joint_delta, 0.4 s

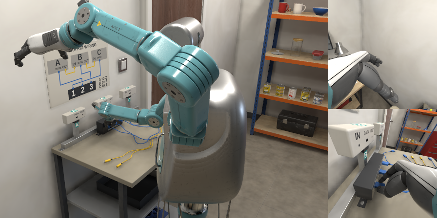R joints 29 22 3 66 -26 -85 127, 495 -565 55, 43 -28 -86, -60 -80 -4, 3, tips 11 34 123, 16 59 126, 7 45 63. L joints 8 133 32 110 116 -47 95, 450 220 649, 41 -65 -64, -85 -52 -1, 96, tips 15 12 123, 21 -106 124, 4 -106 125. Torso joints 388. Base. Camera 56 1023 860, 7 -92 -39, -100 -8 2

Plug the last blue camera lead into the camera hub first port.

R485503498519502502489497t506531486i506468483m500500500 L501499500500500500500500 B500500500
